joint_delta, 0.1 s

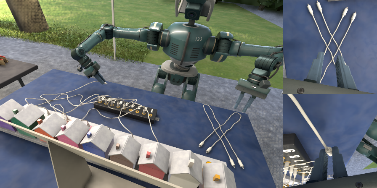R joints 100 81 -111 79 129 -89 73, 390 -443 80, -11 59 -80, -98 -18 0, 11. L joints 118 69 -110 115 93 -73 26, 466 293 171, 34 -12 -93, -33 -94 0, 24. Torso joints 260. Base. Camera 1067 -26 597, -77 -19 -62, -29 96 7

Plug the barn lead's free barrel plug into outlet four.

R564489543560399429536489 B500500500
